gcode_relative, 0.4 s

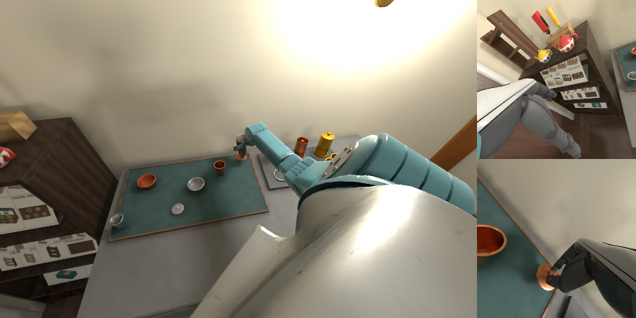R 477 -587 866, 0 0 -100, 87 -50 0, 1, tips 15 35 124, 16 58 126, 7 45 63. L 516 257 1170, 0 0 -100, -100 0 0, 96, tips 15 12 123, 21 -106 124, 4 -106 125. Base. Head -52 45. Camera 84 -64 1486, 44 -55 -71, -79 -62 0

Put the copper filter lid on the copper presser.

T1 G91 G1 X-8.1 Y-8.4 Z37.6 A0.2 B-0.3 C-2.3 S0.0
